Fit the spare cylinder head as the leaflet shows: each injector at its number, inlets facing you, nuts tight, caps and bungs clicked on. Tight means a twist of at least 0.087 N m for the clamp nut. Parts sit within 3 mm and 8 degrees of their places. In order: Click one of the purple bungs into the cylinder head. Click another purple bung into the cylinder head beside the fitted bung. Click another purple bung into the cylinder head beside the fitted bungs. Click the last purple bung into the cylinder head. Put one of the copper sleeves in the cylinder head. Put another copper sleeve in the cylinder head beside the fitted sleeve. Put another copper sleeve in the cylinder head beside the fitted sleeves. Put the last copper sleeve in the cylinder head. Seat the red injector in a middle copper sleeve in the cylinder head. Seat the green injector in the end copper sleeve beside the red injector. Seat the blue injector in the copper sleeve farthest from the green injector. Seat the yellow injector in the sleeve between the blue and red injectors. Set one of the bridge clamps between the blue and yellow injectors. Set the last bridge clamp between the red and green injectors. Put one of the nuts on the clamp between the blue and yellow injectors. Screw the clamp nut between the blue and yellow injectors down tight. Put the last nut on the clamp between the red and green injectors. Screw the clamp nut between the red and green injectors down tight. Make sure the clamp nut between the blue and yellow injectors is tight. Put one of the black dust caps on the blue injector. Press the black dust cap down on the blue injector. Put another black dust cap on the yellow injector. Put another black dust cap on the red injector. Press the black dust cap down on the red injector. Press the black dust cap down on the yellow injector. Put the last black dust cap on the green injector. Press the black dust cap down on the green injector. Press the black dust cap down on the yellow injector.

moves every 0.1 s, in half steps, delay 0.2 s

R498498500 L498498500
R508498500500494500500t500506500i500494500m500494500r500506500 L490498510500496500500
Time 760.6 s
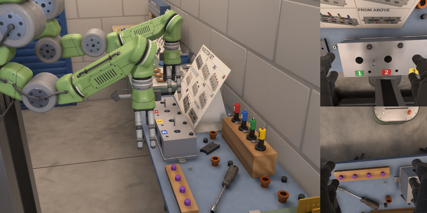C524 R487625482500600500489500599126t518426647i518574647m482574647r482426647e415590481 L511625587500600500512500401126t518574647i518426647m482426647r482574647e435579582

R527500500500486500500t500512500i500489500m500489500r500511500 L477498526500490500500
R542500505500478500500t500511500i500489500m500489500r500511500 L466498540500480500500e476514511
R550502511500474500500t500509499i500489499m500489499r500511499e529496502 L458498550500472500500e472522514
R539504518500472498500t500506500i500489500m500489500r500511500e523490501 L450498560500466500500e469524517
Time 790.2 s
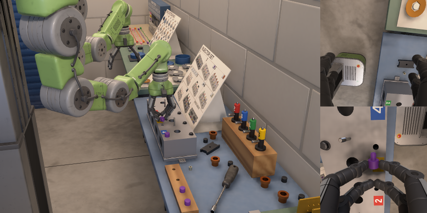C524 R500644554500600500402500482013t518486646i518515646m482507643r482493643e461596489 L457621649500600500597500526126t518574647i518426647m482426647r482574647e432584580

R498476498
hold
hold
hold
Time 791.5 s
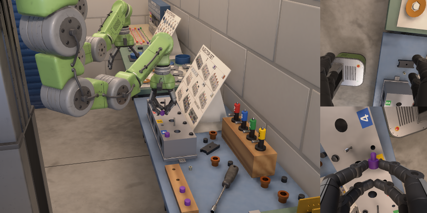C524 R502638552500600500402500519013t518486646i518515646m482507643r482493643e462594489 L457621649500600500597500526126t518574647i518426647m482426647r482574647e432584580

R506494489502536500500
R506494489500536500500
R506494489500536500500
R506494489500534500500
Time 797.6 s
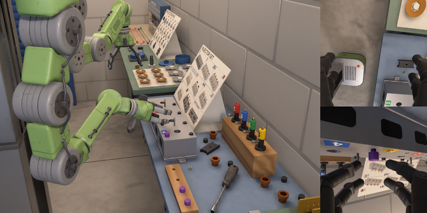C524 R501638543567548556436500577041t518472647i518529647m482528646r482473646e433621436 L457621649500600500597500526126t518574647i518426647m482426647r482574647e432584581

R505492505476500530500
R505492505474500530500
R505494503474500528500
R505494503475500528500
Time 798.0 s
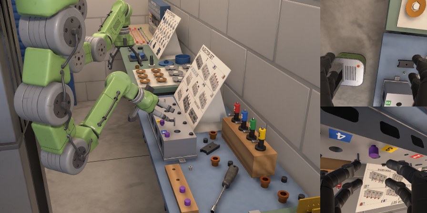C524 R502637544557567548436499577042t518471647i518529647m482528646r482471646e436621446 L457621649500600500597500526126t518574647i518426647m482426647r482574647e432585581

R505494503476502530500
R505494503476502530500
R505496503476500530500
R505496503474500530500
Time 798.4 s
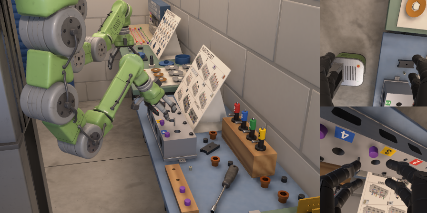C524 R503636545541585534436500577042t518471647i518529647m482529646r482471646e443618460 L457621649500600500597500526126t518574647i518426647m482426647r482574647e432585580

R505496503474500530500
R504496501476500530500
R502498502475500528500
R502498502475500528500
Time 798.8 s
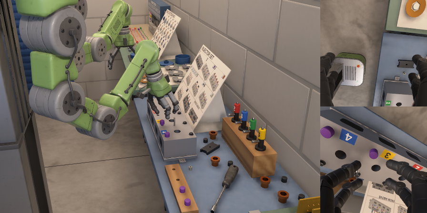C524 R504636545521596518436500577042t518471647i518529647m482529646r482471646e453611474 L457621649500600500597500526126t518574647i518426647m482426647r482574647e432585580

R502498502477500528500
R502498500485500518500
R500498498
hold
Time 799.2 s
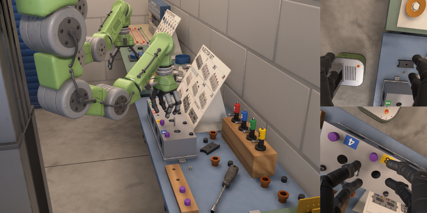C524 R504636546500600500436500577042t518471647i518529647m482529646r482471646e462599485 L457621649500600500597500526126t518574647i518426647m482426647r482574647e432585580

hold
hold
hold
R508518488
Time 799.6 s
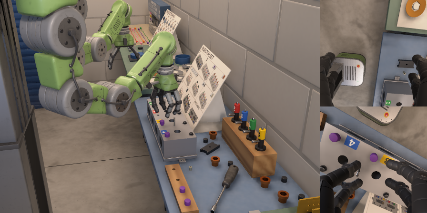C524 R504636546500600500436500577042t518471647i518529647m482529646r482471646e462598485 L457621649500600500597500526126t518574647i518426647m482426647r482574647e432584580

R518532478
R519526473
R515514474r500495502
R510506481r500498501
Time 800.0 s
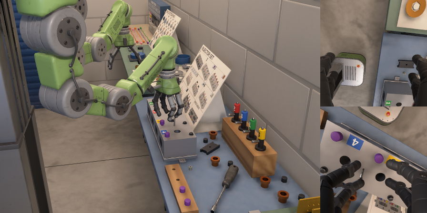C524 R506640543500600500436500577042t518471647i518529647m482529646r482474646e463600484 L457621649500600500597500526126t518574647i518426647m482426647r482574647e432584580

R506506490
R501510496
R499516496
R499522496
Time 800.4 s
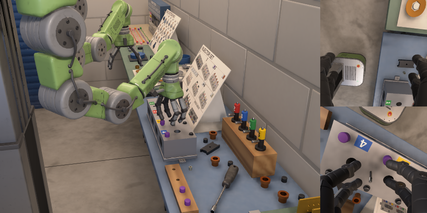C524 R509642540500600501436500577040t518471647i518528646m482529646r482471647e463602482 L457621649500600500597500526126t518574647i518426647m482426647r482574647e432584580

R499526494
R498528492i500503503
R498532492i500505504
Ri500506505
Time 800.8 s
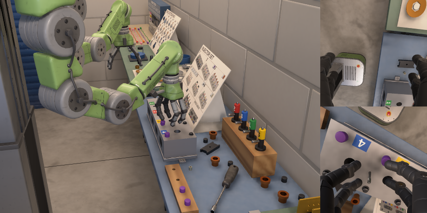C524 R508643541499600501436498577038t518471647i518526643m482529646r482471647e463603482 L457621649500600500597500526126t518574647i518426647m482426647r482574647e432584580

R500528490
R500520490497500497500i500508507
R500508492i500509508
R500498492i500510508
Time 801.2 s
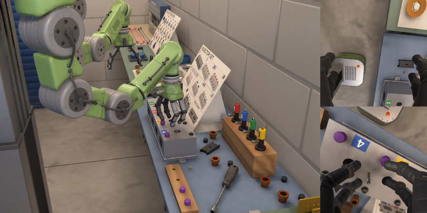C524 R508643541498600502436497577037t518471647i518525642m482529646r482471647e464603482 L457621649500600500597500526126t518574647i518426647m482426647r482574647e432585580

R497488497i500510506
R487482507i500510504
R478478519i500507501
R475480524i500497497
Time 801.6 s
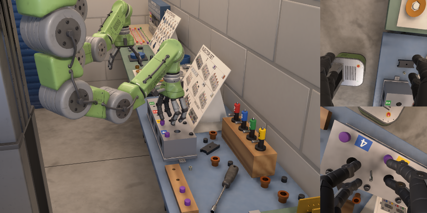C524 R509641540499600501436498577045t518471647i518533650m482529646r482471647e464602482 L457621649500600500597500526126t518574647i518426647m482426647r482574647e432585580

R476484522i500494496
R486492511
Ri500497498r500504499
hold
